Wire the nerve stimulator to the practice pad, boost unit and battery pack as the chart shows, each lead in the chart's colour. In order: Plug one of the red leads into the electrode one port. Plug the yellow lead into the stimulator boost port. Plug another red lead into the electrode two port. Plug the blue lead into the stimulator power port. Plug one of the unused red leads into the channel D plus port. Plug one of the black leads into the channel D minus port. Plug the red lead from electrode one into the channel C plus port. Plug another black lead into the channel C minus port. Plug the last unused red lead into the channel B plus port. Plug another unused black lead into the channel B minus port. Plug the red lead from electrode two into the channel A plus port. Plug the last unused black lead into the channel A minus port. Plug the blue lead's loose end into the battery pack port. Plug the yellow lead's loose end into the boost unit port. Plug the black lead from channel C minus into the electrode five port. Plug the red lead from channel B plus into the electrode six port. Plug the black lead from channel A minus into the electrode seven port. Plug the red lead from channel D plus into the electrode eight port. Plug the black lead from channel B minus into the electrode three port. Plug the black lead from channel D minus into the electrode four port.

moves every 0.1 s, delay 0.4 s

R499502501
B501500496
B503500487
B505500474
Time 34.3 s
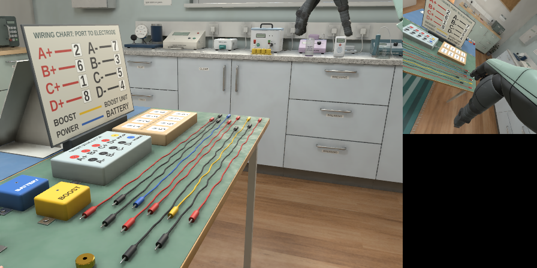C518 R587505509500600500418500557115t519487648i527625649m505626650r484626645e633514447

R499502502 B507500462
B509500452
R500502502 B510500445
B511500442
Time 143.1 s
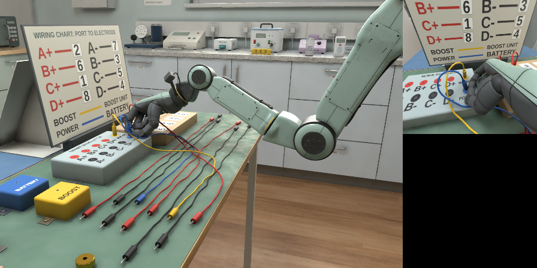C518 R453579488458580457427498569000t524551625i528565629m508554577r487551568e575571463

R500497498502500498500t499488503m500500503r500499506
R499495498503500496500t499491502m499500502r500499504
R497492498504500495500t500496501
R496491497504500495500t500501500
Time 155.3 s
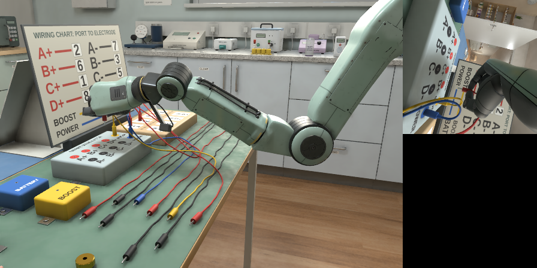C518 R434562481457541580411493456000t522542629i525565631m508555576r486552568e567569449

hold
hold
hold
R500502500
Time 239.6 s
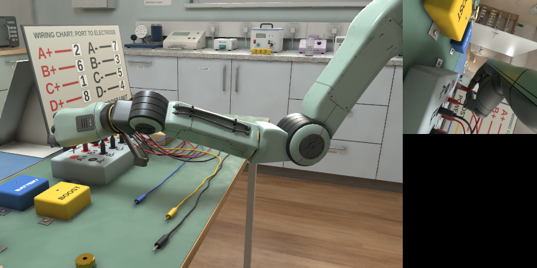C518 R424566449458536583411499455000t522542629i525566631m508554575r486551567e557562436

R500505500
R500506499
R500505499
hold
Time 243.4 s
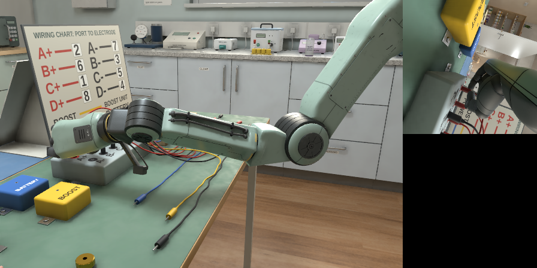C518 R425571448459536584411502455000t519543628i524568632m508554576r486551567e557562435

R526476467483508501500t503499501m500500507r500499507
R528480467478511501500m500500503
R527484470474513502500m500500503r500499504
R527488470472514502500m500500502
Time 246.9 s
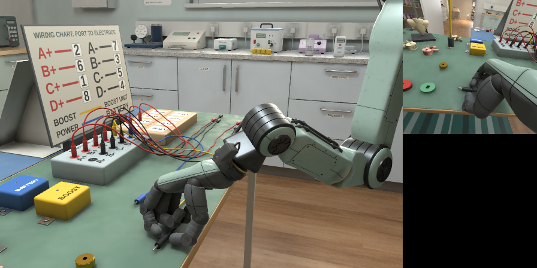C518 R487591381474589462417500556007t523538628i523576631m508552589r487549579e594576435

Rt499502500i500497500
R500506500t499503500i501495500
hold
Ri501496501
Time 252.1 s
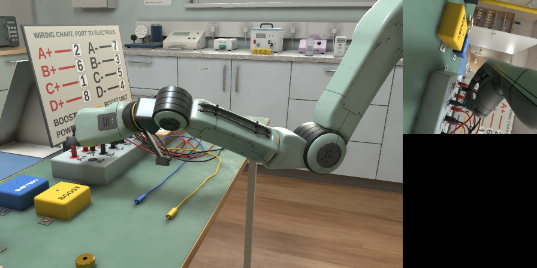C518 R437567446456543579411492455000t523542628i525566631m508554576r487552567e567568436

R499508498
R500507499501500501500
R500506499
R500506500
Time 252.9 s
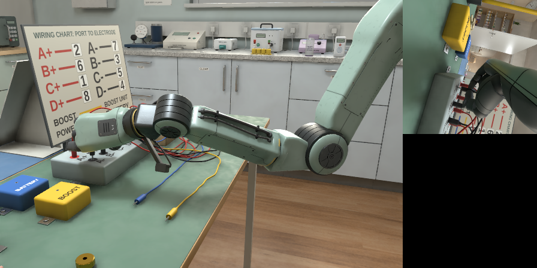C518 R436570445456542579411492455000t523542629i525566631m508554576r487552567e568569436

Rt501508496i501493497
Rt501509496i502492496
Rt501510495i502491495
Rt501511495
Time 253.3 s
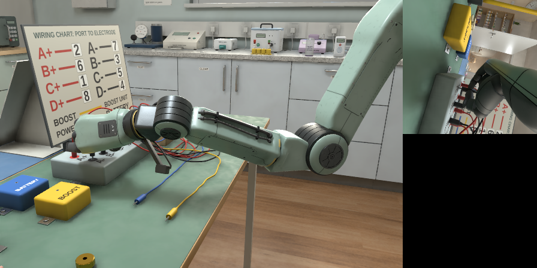C518 R436570445456542579411492455000t523542629i525566631m508554576r487552567e568569436

Ri501490495
Rt502513494i502489494
R500504500t502517491i503485491
R500505500t502517490i503484490
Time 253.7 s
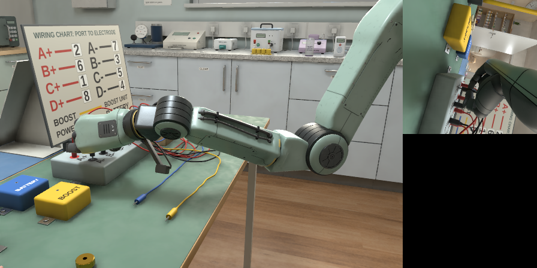C518 R436570445456542579411492455000t523542629i525566631m508554576r487552567e568569436

Rt503518490i503483490
R500505500
R500505500
R500505500
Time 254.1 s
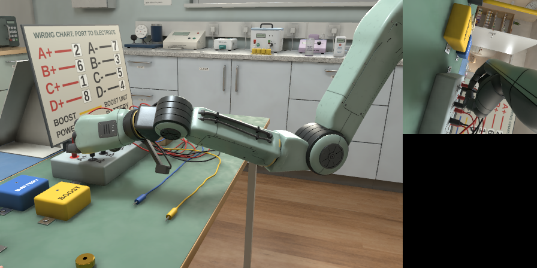C518 R436570445456542579411491455000t523543629i525566631m508554576r487552567e568569436

R500506500
hold
R500507499
R501509500
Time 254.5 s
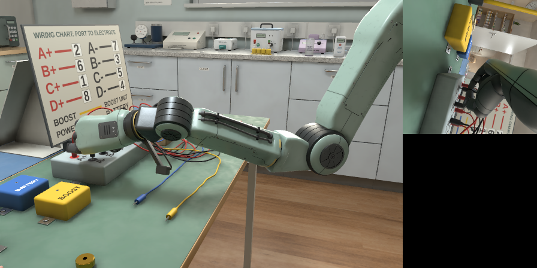C518 R437571445456542579411492455000t523543629i525566631m508554576r487552567e568569437

R501512500
R501514500
R501516500
R501517501
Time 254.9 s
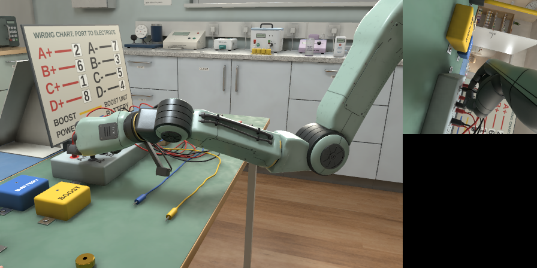C518 R437572445455542579411491455000t523543629i525566631m508554576r487552567e569569437

Rt504517491i504482488
hold
hold
Rt504516492
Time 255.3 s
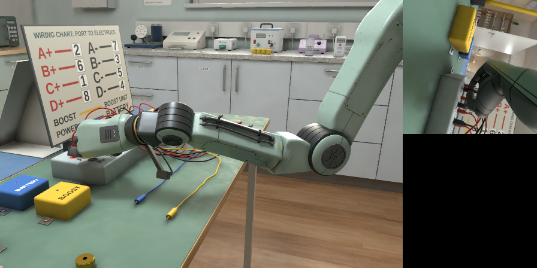C518 R437574445455542579411491455000t521544628i524567632m508554576r487552567e569569437

R500505500t502508496i502491495
R500500499t500499500i500499500
R501499498i500501500
R501498497t500499500
R503496493t500499500i500501500
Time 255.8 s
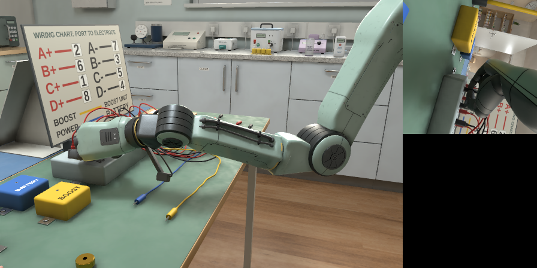C518 R437574445456542579411491455000t521544628i524567632m508554576r487552567e569569437

R505493489t500498500i500502500
R508486486t500495500i499506499m500499502r500499502
R510479484499501500500t501494500i499507498m500499507r500498506
R514477483491504499500t501497501i499504499r500497508
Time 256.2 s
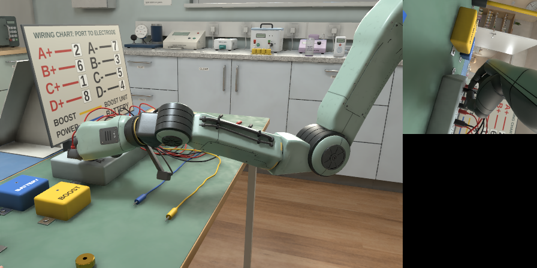C518 R438572443456542579411492455000t521542628i524569632m508554576r487552567e569569436

R516478484482507499500t501500500m500500507r500498508
R516482487475509498500m500500507r500499506
R516486489471511498500m500499506
R515489491470511498500i500500499m500500503
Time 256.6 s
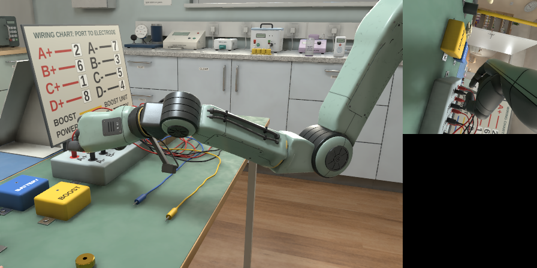C518 R443563436459550576410488459008t522537629i524575631m508553582r487549574e569569434

R515493492470511497500m500500502r500500501
R515497493470511497500
R516502493470511497500
R517508493470511497500
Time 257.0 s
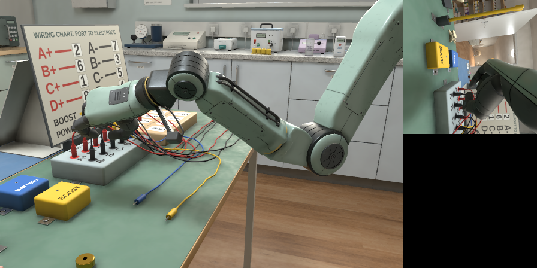C518 R450559431469576558405478477006t522538628i524575631m508552589r487548579e565567432

R517513493471512497500
R516516494471511498500
R515519495470511498500
R516524494470511497500
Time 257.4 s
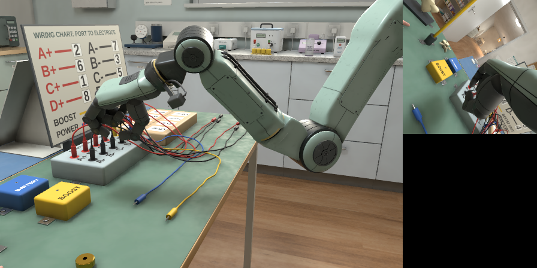C518 R459561426480596518402479507006t522538628i524575630m508552590r487548580e564566435

R517529493472510498500
R516533493477508499500
R514535493483506499500
R509533495490504499500
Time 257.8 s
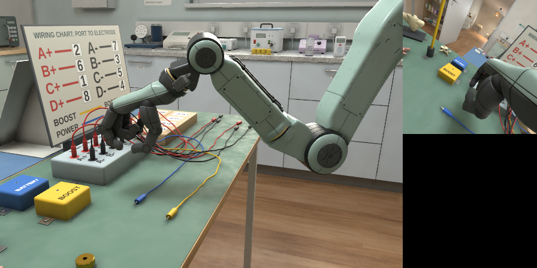C518 R465568422484597482404489528006t522538628i524575630m508552590r487548580e572571441

R504528498
R501517500500500500500
R500506500
R500502500
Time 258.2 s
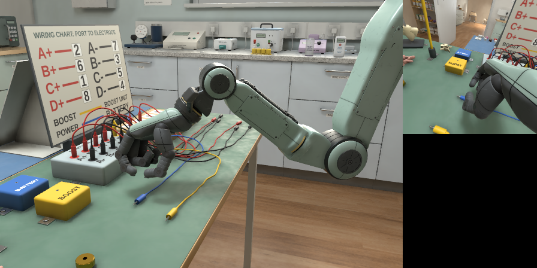C518 R471582418483589458408500538006t522538628i524575630m508552590r487548580e585575444

hold
hold
hold
hold
R500506500500499500500
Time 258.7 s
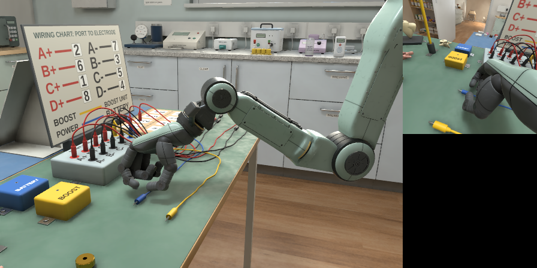C518 R471586418483589458408500538006t522538628i524575630m508552590r487548580e587576445

R500511500500498500500
R500514500
R500513499
R500510499
R500508499
Rt500500501
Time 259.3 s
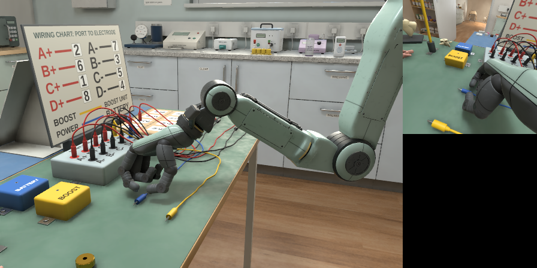C518 R471589419484589458407500537006t522538628i524575630m508552590r487548580e589576445

R500505500t500500501i500499500
Rt500503500i500496499m500500497r500501498
Rt500505498i501494498m500499496r500500496
Rt500507498i501494498
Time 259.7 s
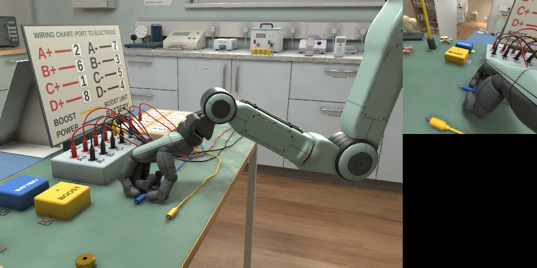C518 R471592418483589458407500537006t522538628i524575630m508552590r487548580e590576445

Rt500508497i501493497m500500496r500500497
R500504499m500500496r500500497
R500504499t500506499i501494498m500500496r500500497
Rt500506499m500500496r500501497
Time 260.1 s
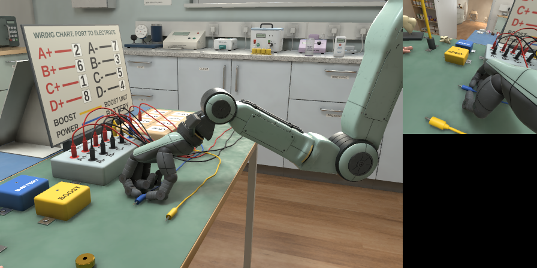C518 R471592419483589458407500537000t523543626i525570628m508552586r487548576e590576445

Rt500507498i501493498m500500496r500501497
Rm500500496r500501497
Rt500508498i501492497m500501497r500501497
R500502500
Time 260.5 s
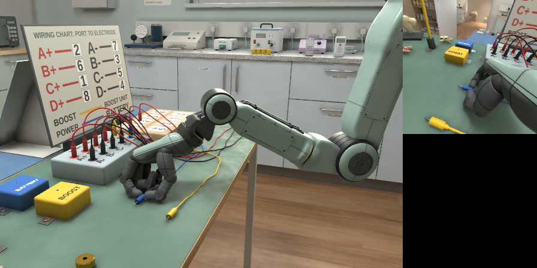C518 R471592419483589458407500537000t523544626i525569629m508552581r487549572e590576445

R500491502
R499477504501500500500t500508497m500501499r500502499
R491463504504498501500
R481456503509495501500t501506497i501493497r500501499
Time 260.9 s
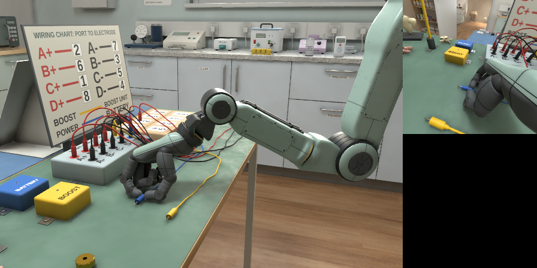C518 R471592419483589458407500537000t523545627i525569629m508553577r487550569e590576445

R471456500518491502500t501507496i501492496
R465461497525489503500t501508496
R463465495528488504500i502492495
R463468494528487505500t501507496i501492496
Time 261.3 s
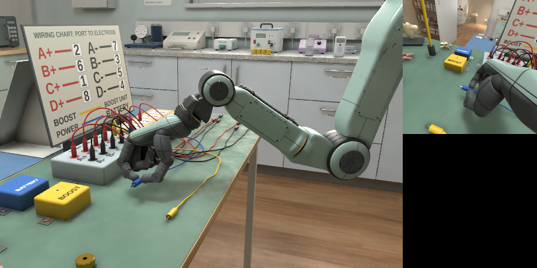C518 R467577421483591463406496533000t522545628i524569630m508554576r487552568e580574444

R463473494528487505500t501508496
R463478494528487505500
R464484494528487505500
R465490494528487505500i502492495
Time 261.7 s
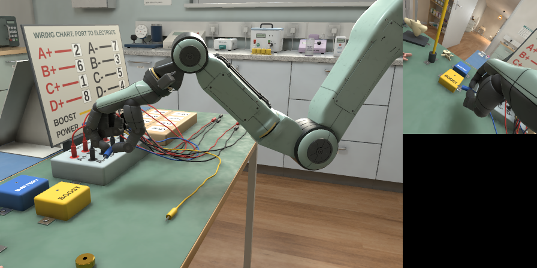C518 R451561420481598498402481511000t523545628i524569630m508554576r487552567e559564437

R465495495527487505500
R466500496527487506500
R467505496528486506500
R467509496528486506500
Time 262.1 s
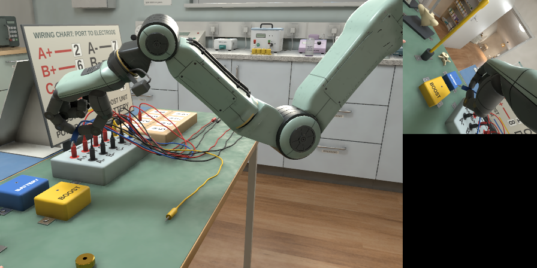C518 R435553419472590534404477482000t523545628i524569630m508554576r487552567e549556430

R467513496528486506500
R467518497526487505500
R469528498519490504500
R474535499512493503500
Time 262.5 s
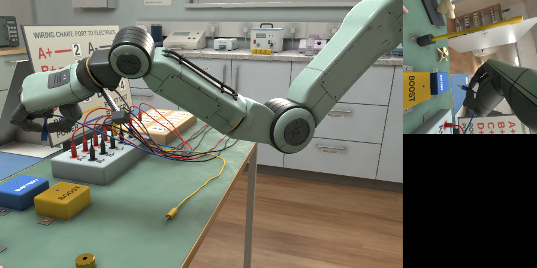C518 R417553419454563563413485452000t523545628i525569630m508554576r487552567e545552426

R485535499
R496531500
R500519500
Rt501507496i501493496
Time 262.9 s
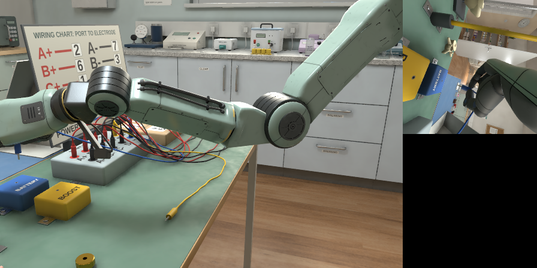C518 R405561418444544570420495440000t523545628i525569630m508554576r487552567e541548425

Rt501506497i501494497
Rt501503499i500497499
hold
Ri500497498
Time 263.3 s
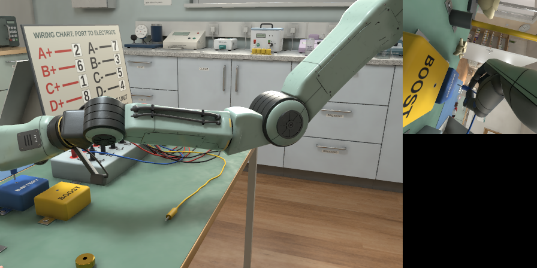C518 R404569418443543570421495439000t523544628i525569630m508554576r487552567e541548425

Rt500504498i500496498
hold
hold
R500502500505500499500
